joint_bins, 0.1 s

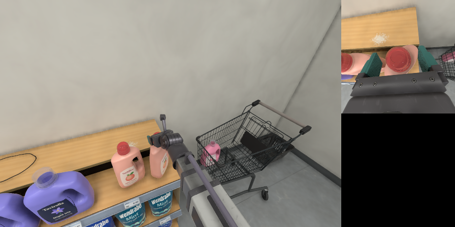R joints -34 39 39 10 -33 169, 563 367 1105, 64 54 -54, 65 -76 0, 88. Torso joints 734. Base. Camera 41 188 1633, 80 17 -57, 21 -98 0

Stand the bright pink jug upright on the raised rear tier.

128 128 128 128 128 128 254 128 128 128 128
